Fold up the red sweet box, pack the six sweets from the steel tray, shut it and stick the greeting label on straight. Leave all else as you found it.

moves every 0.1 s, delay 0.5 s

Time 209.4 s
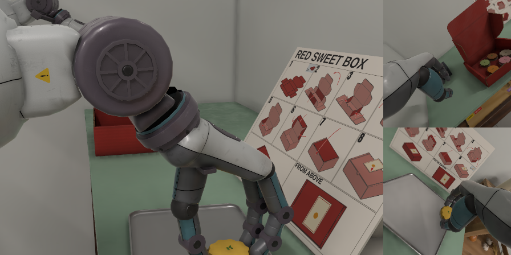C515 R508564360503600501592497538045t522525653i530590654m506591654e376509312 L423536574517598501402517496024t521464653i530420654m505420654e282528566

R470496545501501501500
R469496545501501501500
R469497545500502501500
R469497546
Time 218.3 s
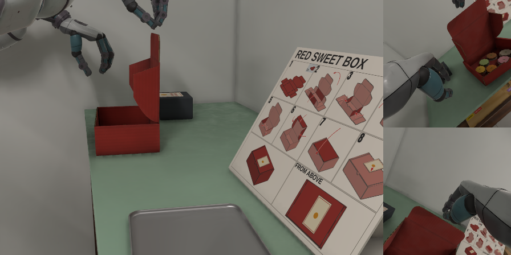C515 R474502525546588512585453523000t521550653i530565655m506563654e414499402 L423537574517598501402517496024t521464653i530420654m505420654e282528566

R491508499
R491509499i499495499e499504497
R491509499
R491510499
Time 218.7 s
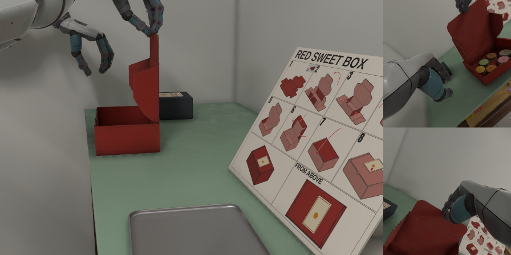C515 R471506524546588513585452523000t521550653i530565655m506563654e412503400 L423536574517598501402517496024t521464653i530420654m505420654e282528566

R491511499i500496499
R490513498
R489515498
R488517498
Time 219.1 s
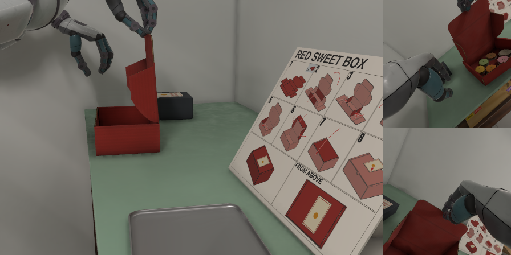C515 R467506524547587513584452523000t521550653i530564655m506564653e411504399 L423537574517598501402517496024t521464653i530420654m505420654e282528566

R488519498t501503499e495508496
R489520499
R491521499500500501500t501503499i500498499
R491523499501500498500t501508498i500496498m500499501
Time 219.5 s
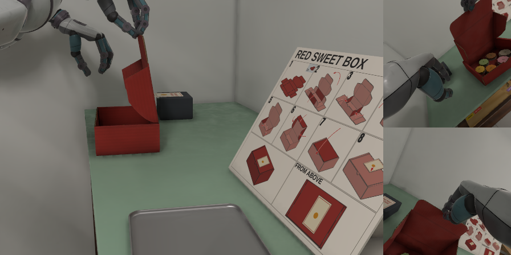C515 R461507522547587513584451523000t521549653i530563655m506564653e410506398 L423536574517598501402517496024t521464653i530420654m505420654e282528566

R491522499502500494500t501506499m500499501
R491524498502500490500t501507499m500499500
R492527498503501486500e489513488
R496530499504501484500e489513488
